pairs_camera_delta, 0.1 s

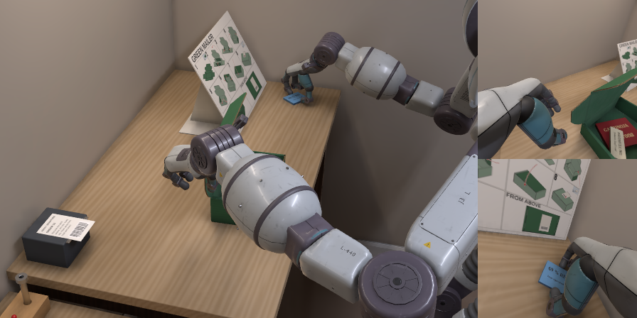R 205 -214 2214, -1 84 54, -59 -44 68, 30, tips 24 23 137, 24 93 137, 9 54 83. L -93 53 1451, 19 53 82, 89 25 -37, 42, tips 22 -27 153, 30 -89 155, 6 -89 155. Base. Camera 1028, 1 -84 -54

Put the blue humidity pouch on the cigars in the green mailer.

R: position x=+0 y=+0 z=+1 grip=-15 thumb thumb_x=+0 thumb_y=+4 thumb_z=-1 index index_x=+1 index_y=-4 index_z=-1 middle middle_x=+0 middle_y=+0 middle_z=-3 | L: position x=+0 y=+0 z=+0 grip=-1 thumb thumb_x=+0 thumb_y=+0 thumb_z=+0 index index_x=+0 index_y=+0 index_z=+0 middle middle_x=+0 middle_y=+0 middle_z=+0 | base forward=+0 left=+0 turn_left=+0.0
